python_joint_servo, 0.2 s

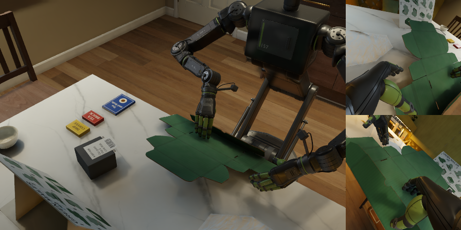R joints 43 39 -64 115 21 -57 46, 486 -64 780, 22 12 -97, 86 44 25, 81, tips 16 -4 124, 21 90 126, 4 95 125, -12 90 122, -28 91 108. L joints 62 48 -68 65 119 -55 6, 570 223 821, -30 -71 -64, -96 21 21, 96, tips 15 12 123, 21 -104 125, 4 -107 125, -12 -106 122, -28 -104 102. Torso joints 339. Base. Camera 1386 457 1713, -61 -48 -64, -62 78 1
right.servo_j([0.752, 0.684, -1.120, 2.004, 0.367, -1.002, 0.803])
right.gripper.move(0.081)
right.move_thumb(0.016, -0.004, 0.124)
right.move_index(0.021, 0.090, 0.126)
right.move_middle(0.004, 0.095, 0.125)
right.move_ring(-0.012, 0.090, 0.122)
right.move_little(-0.028, 0.091, 0.108)
left.servo_j([1.083, 0.843, -1.183, 1.128, 2.084, -0.965, 0.102])
left.gripper.move(0.096)
left.move_thumb(0.015, 0.012, 0.123)
left.move_index(0.021, -0.104, 0.125)
left.move_middle(0.004, -0.107, 0.125)
left.move_ring(-0.012, -0.106, 0.122)
left.move_little(-0.028, -0.104, 0.102)
torso.move(0.339)
base.move(0.000, 0.000, 0.000)

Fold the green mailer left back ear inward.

right.servo_j([0.651, 0.692, -1.109, 2.033, 0.139, -0.930, 0.855])
right.gripper.move(0.067)
right.move_thumb(0.015, 0.008, 0.125)
right.move_middle(0.004, 0.094, 0.125)
right.move_ring(-0.013, 0.090, 0.122)
left.servo_j([1.040, 0.805, -1.168, 1.072, 2.092, -0.956, 0.046])
left.move_index(0.021, -0.105, 0.124)
